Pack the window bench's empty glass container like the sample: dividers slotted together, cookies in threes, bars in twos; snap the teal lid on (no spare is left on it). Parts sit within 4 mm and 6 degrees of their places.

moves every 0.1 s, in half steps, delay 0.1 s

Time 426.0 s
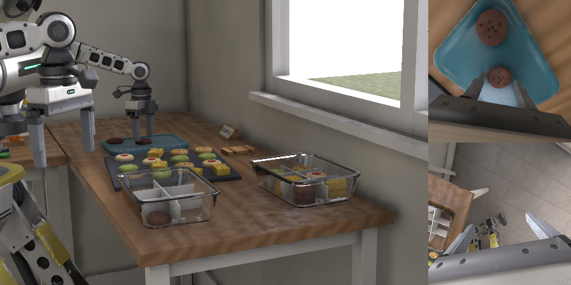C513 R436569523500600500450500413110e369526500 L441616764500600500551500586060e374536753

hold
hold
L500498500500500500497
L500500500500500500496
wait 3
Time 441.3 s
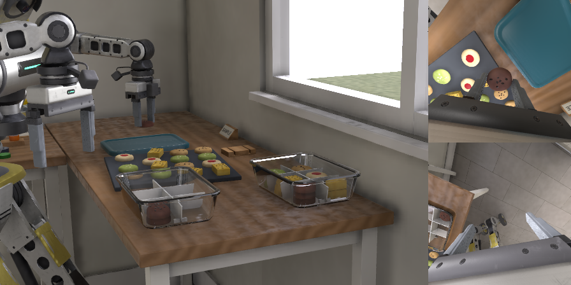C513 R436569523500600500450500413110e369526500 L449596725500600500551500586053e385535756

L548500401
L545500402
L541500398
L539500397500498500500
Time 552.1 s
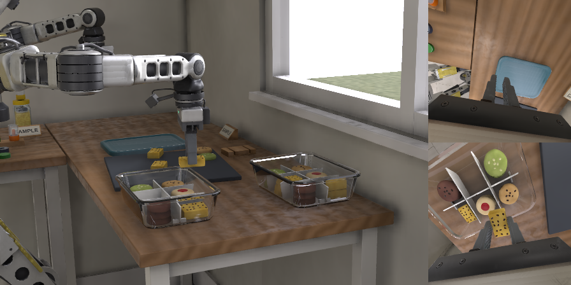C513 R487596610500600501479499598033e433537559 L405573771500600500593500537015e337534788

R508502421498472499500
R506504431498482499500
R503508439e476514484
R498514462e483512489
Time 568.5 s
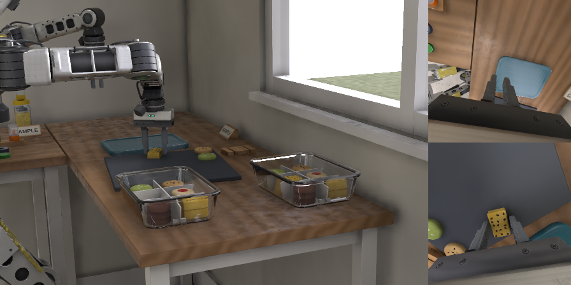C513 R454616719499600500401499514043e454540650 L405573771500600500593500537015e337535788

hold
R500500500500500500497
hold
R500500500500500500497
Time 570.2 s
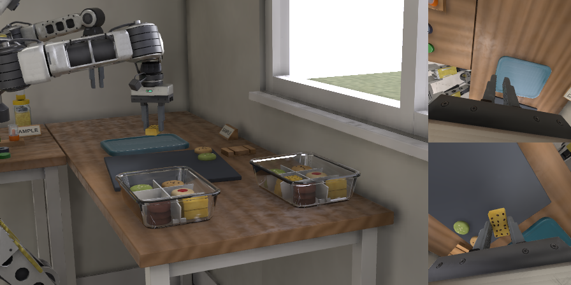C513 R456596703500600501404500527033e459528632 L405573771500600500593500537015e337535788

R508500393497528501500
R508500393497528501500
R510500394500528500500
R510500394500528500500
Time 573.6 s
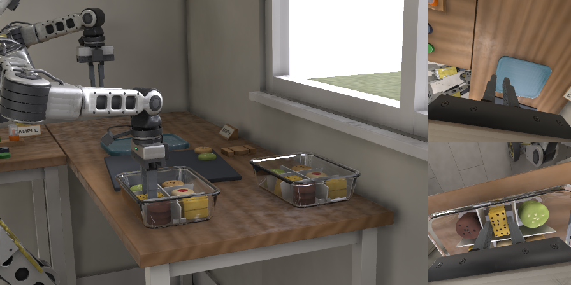C513 R463613600500600500462501593034e414546548 L405573771500600500593500537015e337535788

hold
R500502500500502500505
hold
hold
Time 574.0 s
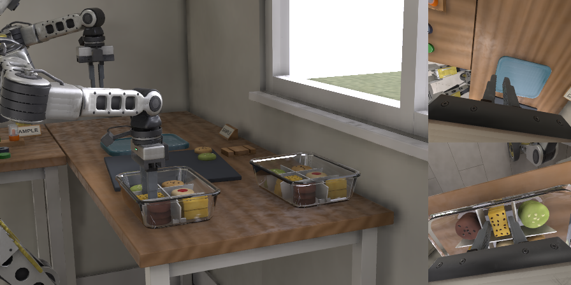C513 R463613600500600500463501593038e414546548 L405573771500600500593500537015e337535788

hold
R500484500
R500456500
R499434508e496508499
R499424525e515502506
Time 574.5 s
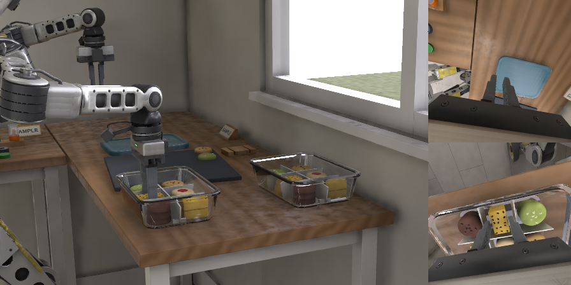C513 R463607600501600500463501593038e413546548 L405573771500600500593500537015e337535788

R499436540500492500540
R496464552499478502540
R493488571499468502540
R493498594500464500500
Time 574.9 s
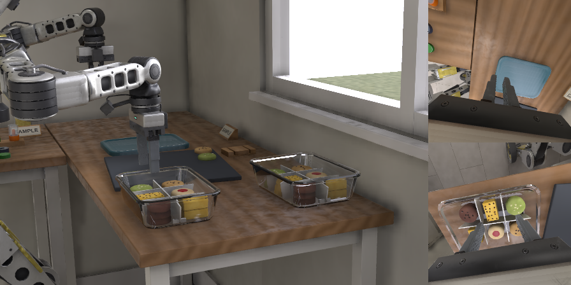C513 R462596609500600499453501588092e422542552 L405573771500600500593500537015e337535788

R492500607502464501500
R491500610502464501500
R492500611502464501500
R491500610502464501500e578458591
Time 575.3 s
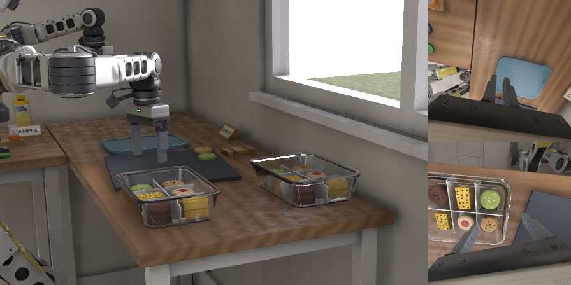C513 R460595632500600500431500572093e441533566 L405573771500600501593500537015e337535788

R491500610502464501500
R492500611500464500500
R492500611500462500500
R492500611503462499500
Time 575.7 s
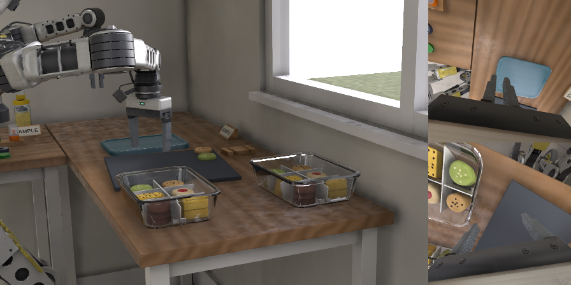C513 R459596656500600499414500551093e455527589 L405573771500600500593500537015e337535788

R491500610502464501500
R491500610502464501500e523492610
R492500611503464499500e513492608
R493500609503464499500
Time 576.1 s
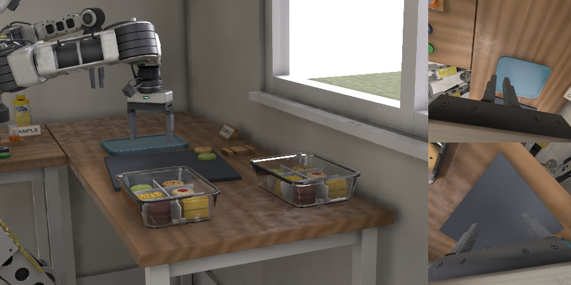C513 R457596680499600500403499525093e460525613 L405573771500600501593500537015e337535788

R491500608500464500500 L508510507500500500540
R491500608500464500500 L525526523500500500540
R492500611503462499500 L539542537497500501540
R492500611503462499500 L549552545500500500538
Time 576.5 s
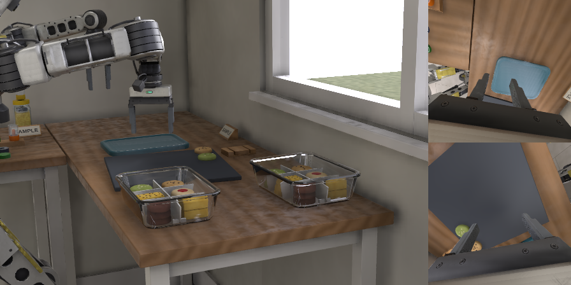C513 R455596704499600500400499498093e458527636 L409577774500600500593500537058e340537787

R492500602500464500500 L554558549e539514494
R493502588500464500500 L553560551500500500500e542512493
R496508574503468499500 L554562549
R498512566503478499500 L552564547
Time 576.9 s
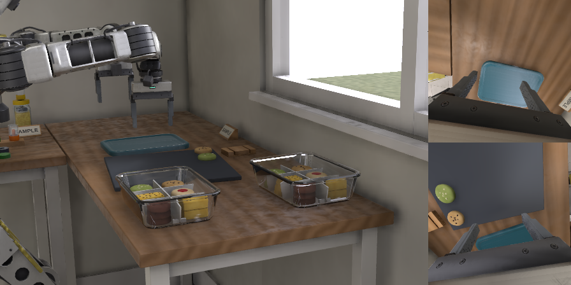C513 R453596725499600500404499471093e451532656 L420589785499600499593501537093e350540786

R497522561501488498500 L546562542
R496534559 L536554534
R498538542 L524542520
R500532515 L513530505
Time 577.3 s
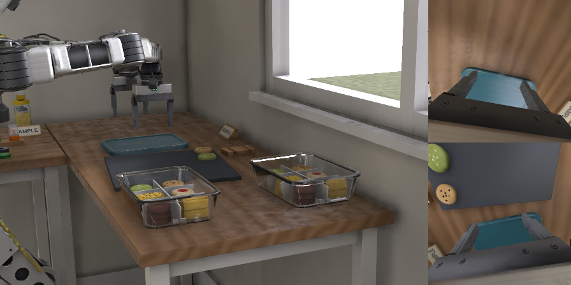C513 R452602738499600500407499463093e441538668 L429602793499600499593501537093e358545783

R503518497 L508518497
hold
hold
R499500502
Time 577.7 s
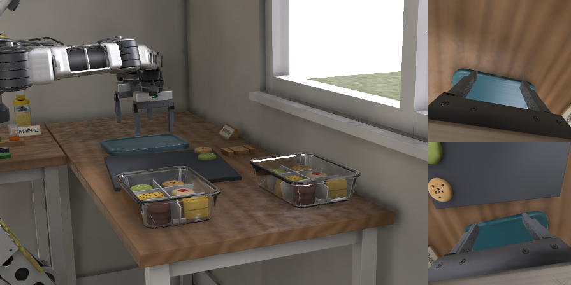C513 R452605739500600500407500463093e442539668 L430605792500600500593500537093e359546782

hold
hold
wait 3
L498498499
hold
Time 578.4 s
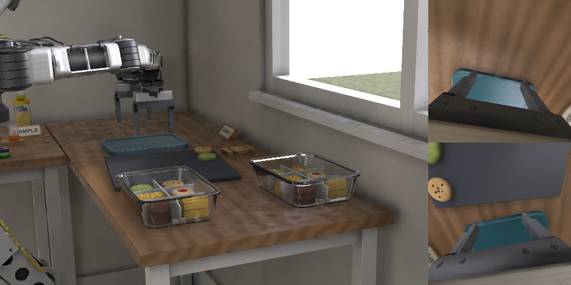C513 R452605739500600500407500463093e442539668 L430605793500600500593500537093e359546782

hold
hold
R499524497 L501526498
R497550497 L503550499
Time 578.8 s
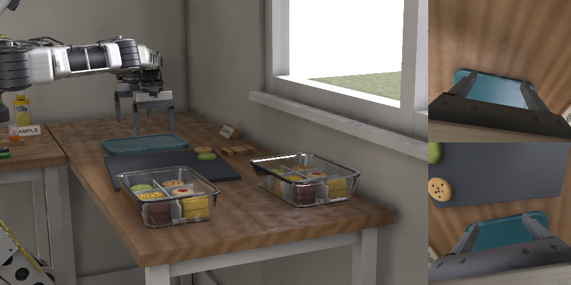C513 R452607739500600500407500463093e442540668 L430607792500600500593500537093e359547782

R496560499 L503560497
R497554501 L501556496
R498542506 L502544494
R496530509 L503530493
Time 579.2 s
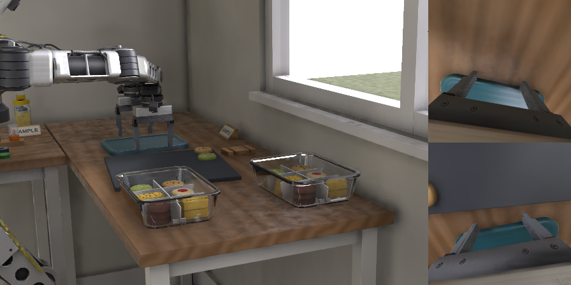C513 R451618739500600500407500463093e440547670 L431619792500600500593500537093e360552781

R495514513 L505514487
R495504513 L506504485e503494499
R496500509
L504500491
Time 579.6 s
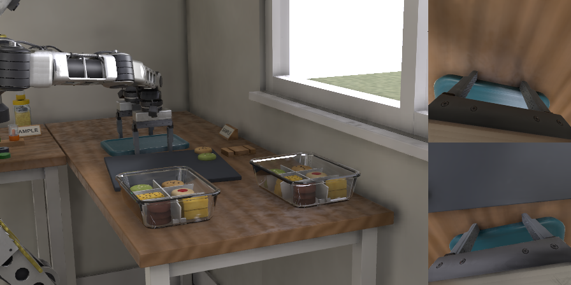C513 R451620740500600499407500463093e437548672 L431620790499600501593500537093e361552781

hold
hold
R497476507 L504478491
R497454507 L504454491
R497438507 L504438489
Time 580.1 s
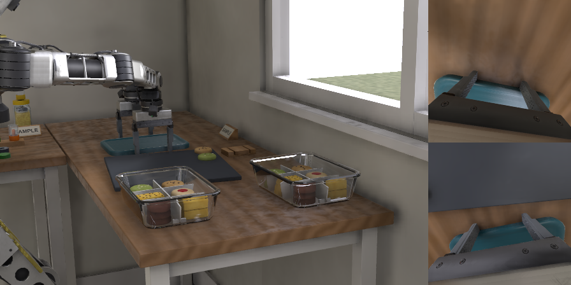C513 R451617741500600499407500463093e438546672 L431618790499600501593500537093e360550781

R495436507 L504438489
R495436507 L504438491
R494436509 L504436491
R495438507 L504438491
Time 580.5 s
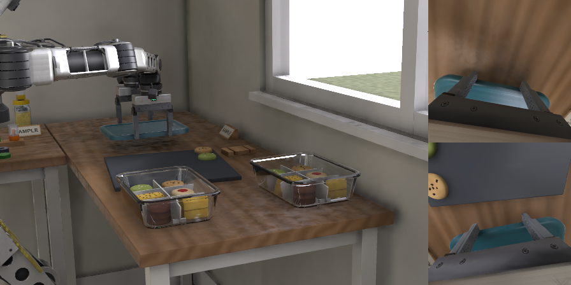C513 R451605740500600499407500463093e439539671 L431605790499600501593500538093e360545782

R495444507 L504446491
R495464507 L504466491
L504486491
L504496491
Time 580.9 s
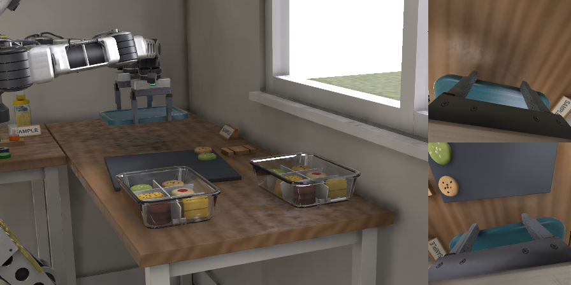C513 R451596740500600499407500463093e440535670 L431596790499600501593500537093e360543782

hold
hold
B499500500
B498500500
B496500500
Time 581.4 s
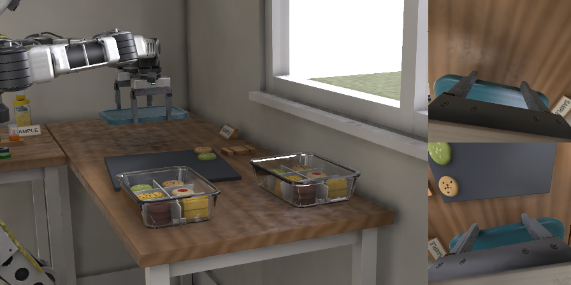C513 R451596740500600499407500463093e439535670 L431596790499600501593500538093e359543782

B495500500
B494500499
B493500499
B492500499
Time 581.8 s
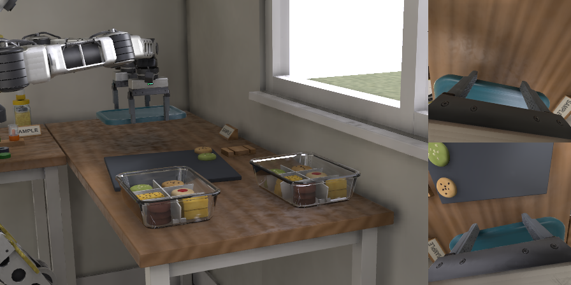C513 R449596739500600499407500463093e437535668 L429596789499600501593500537093e357543781

B491500500
B490500500
B490500499
B490500499
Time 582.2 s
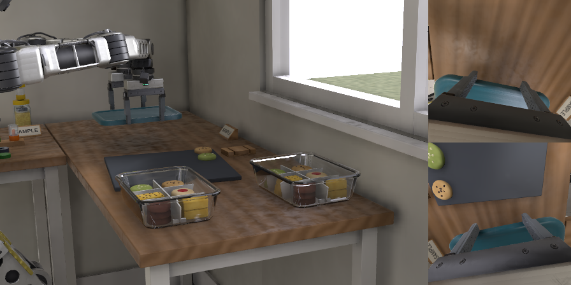C513 R445596737500600499407500463093e434535666 L425596786499600501593500537093e354543779

B490500499
B490500499
B490500499
B490500499
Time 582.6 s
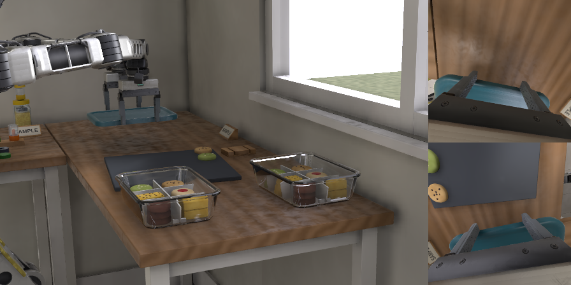C513 R442596734500600499407500463093e430535664 L422596784499600501593500537093e350543777

B491500500
B492500500
B493500499
B495500499
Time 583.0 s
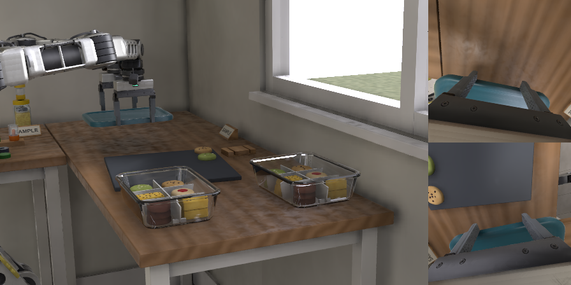C513 R439596732500600499407500463093e427535662 L419596782499600501593500537093e348543775

B496500500
B497500500
hold
hold
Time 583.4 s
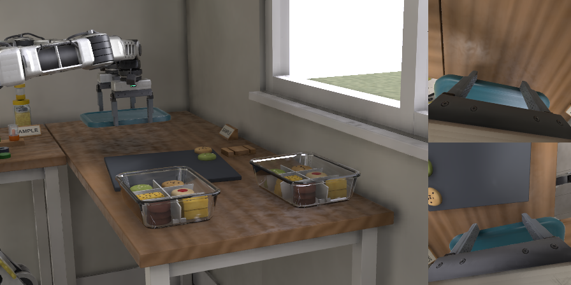C513 R437596731500600499407500463093e426535661 L418596781499600501593500537093e346543774

B499500500
B497500500
B495500500
B494500499
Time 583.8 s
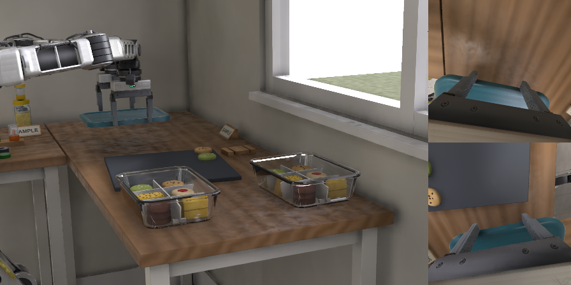C513 R437596731500600499407500463093e425535660 L417596781499600501593500537093e346543774

B493500499
B492500499
B491500500
B491500500
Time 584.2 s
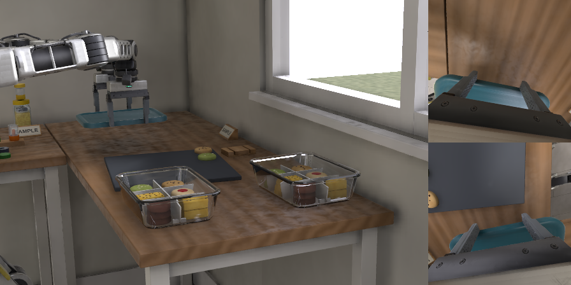C513 R434596729500600499407500464093e422535659 L414596779499600501593500537093e343543772

B491500499
B490500499
B489500499
B489500499
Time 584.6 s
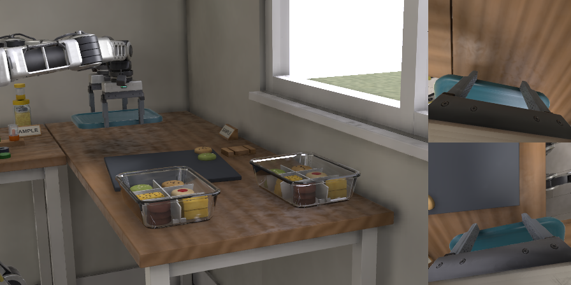C513 R430596726500600499407500464093e418535656 L411596777499600501593500536093e339543770

B490500499
B491500499
B491500500
B492500500
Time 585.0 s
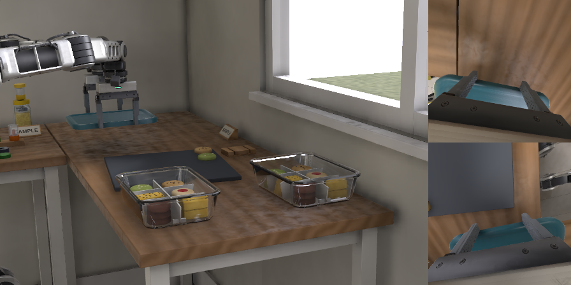C513 R427596724500600499407500464093e414535654 L408596774499600501593500536093e336543768

B493500499
B494500499
B496500500
B497500500
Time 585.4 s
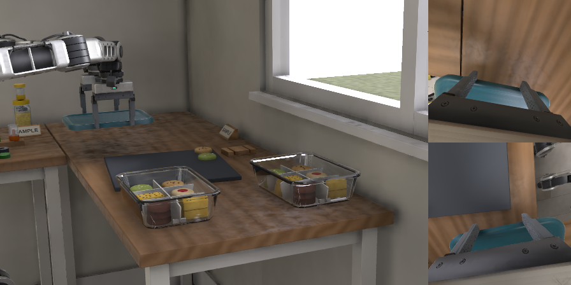C513 R425596723500600499407500464093e412535653 L405596773499600501593500536093e334543766

hold
hold
B499500500
B497500500
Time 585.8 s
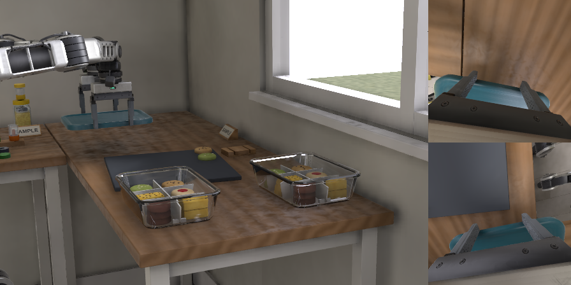C513 R424596723500600499407500464093e412535652 L405596773499600501593500536093e334543766

B496500500
B494500499
B493500499
B492500499
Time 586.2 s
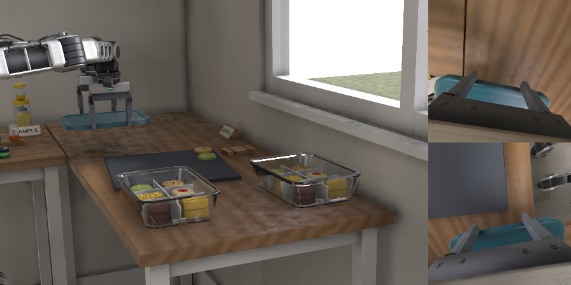C513 R422596721500600499407500464093e410535651 L403596771499600501593500536093e332543765

B492500500
B491500500
B490500499
B490500499
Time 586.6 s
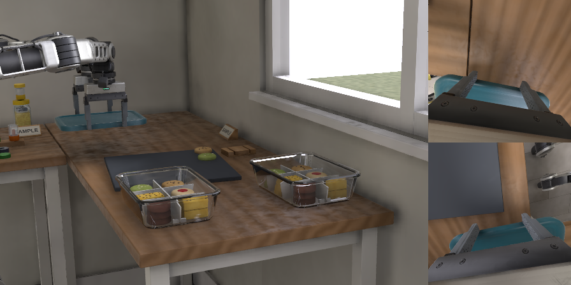C513 R419596719500600499407500465093e406535649 L400596769499600501593500536093e328543763

B490500499
B490500499
B490500499
B490500499
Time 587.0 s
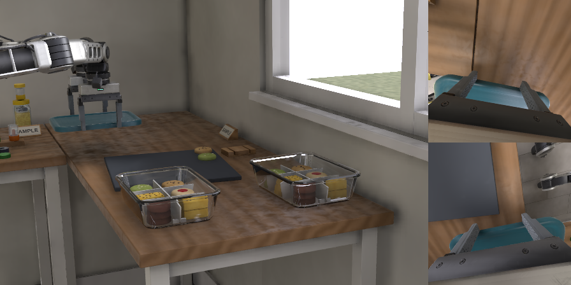C513 R415596717500600499406500465093e402535647 L397596767499600501594500535093e325543761

B491500500
B492500500
B493500499
B493500499
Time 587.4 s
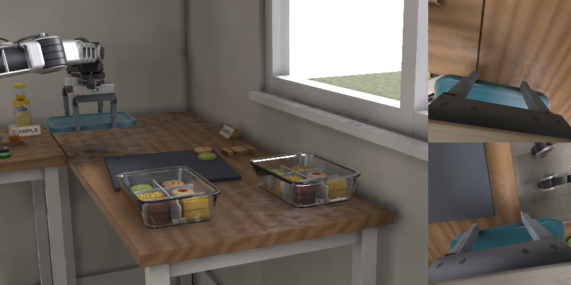C513 R412596715500600499406500465093e399535645 L394596765499600501594500535093e322543759

B495500500
B496500500
hold
hold
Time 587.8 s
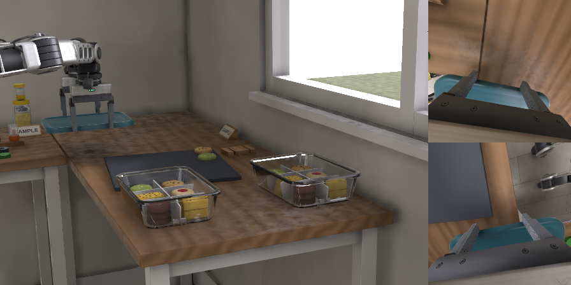C513 R411596714500600499406500465093e398535644 L392596764499600501594500535093e320543758

B499500500
B497500500
B496500500
B495500499
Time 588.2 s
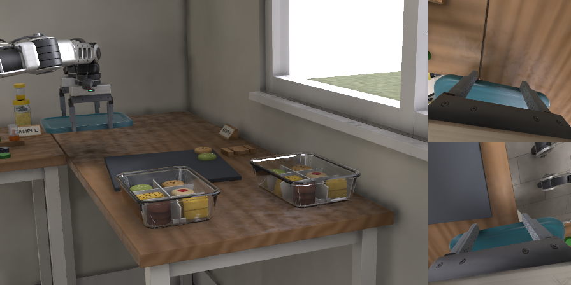C513 R410596713500600499406500465093e397535643 L391596764499600501594500535093e320543758

B493500499
B492500499
B491500500
B490500500
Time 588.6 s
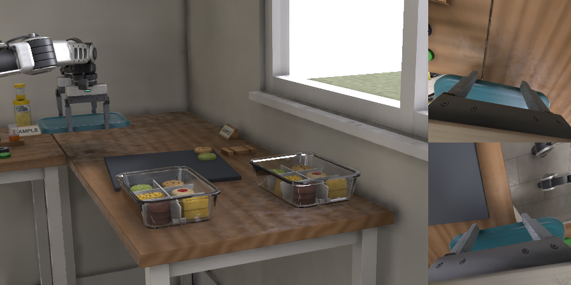C513 R407596711500600499406500465093e394535641 L389596762499600501594500535093e317543756

B490500499
B490500499
B490500499
B490500499
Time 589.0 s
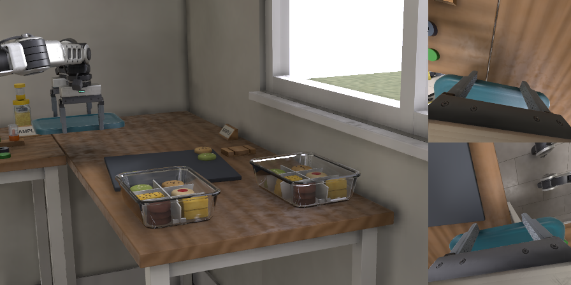C513 R404596709500600499406500465093e390535639 L385596760499600501594500535093e313543754

B491500499
B492500500
B493500500
B494500499
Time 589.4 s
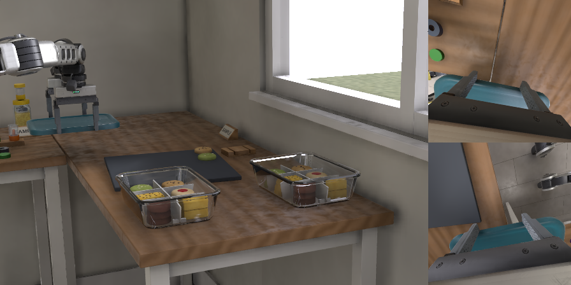C513 R400596707500600499406500466093e387535637 L382596758499600501594500535093e310543752

B495500499
hold
B499500500
B500500499
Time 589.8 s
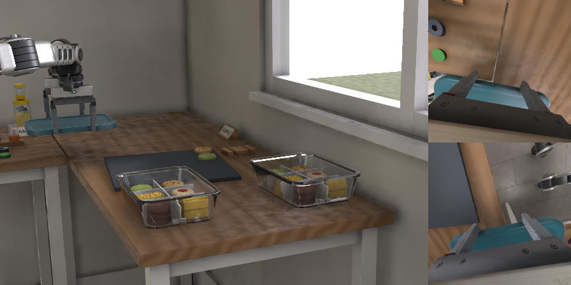C513 R399596706500600499406500466093e386535636 L381596757499600501594500534093e309543751

B502500497
B504500494
B505500492
B506500489
